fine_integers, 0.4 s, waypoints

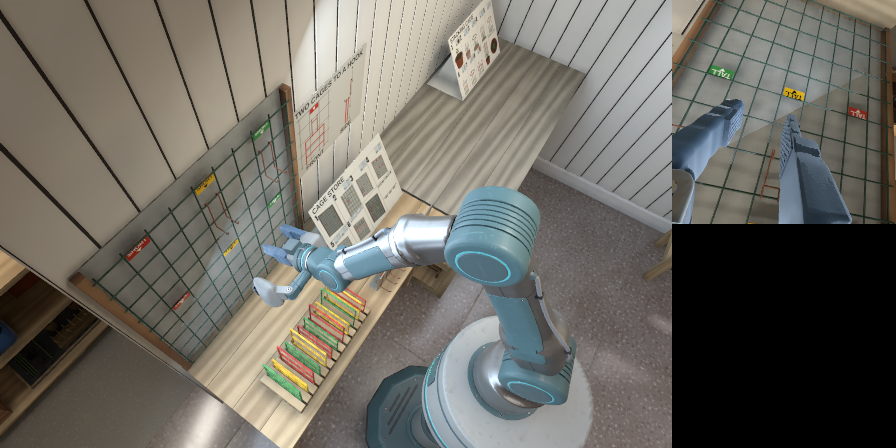R 655 74 504, 82 0 -57, 0 100 0, 50. Base. Camera 263 392 1467, 27 -42 -87, -82 -57 2
65455,7364,50424,25,21758,-5,4983,0,0,0

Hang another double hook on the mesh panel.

59077,-3205,41063,-10,21632,30,4983,-1,7,1
